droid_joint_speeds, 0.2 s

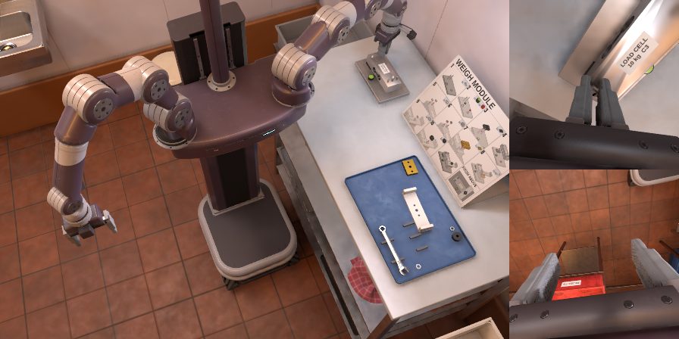R joints 60 14 37 97 0 32 -60, 237 -498 244, 0 0 -100, 0 100 0, 94. L joints 115 74 10 48 0 48 88, -163 675 91, 1 -1 -100, 39 -92 1, 12. Torso joints 887. Base. Camera 909 -224 1496, -48 15 -87, 37 93 -4

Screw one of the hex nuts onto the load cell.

[0.00, 0.01, 0.00, -0.01, 0.00, 0.00, 0.00, 0.00, 0.00, 0.04, 0.00, -0.03, 0.00, -0.01, 0.00, 0.99, 0.000, 0.000, 0.000, 0.00]
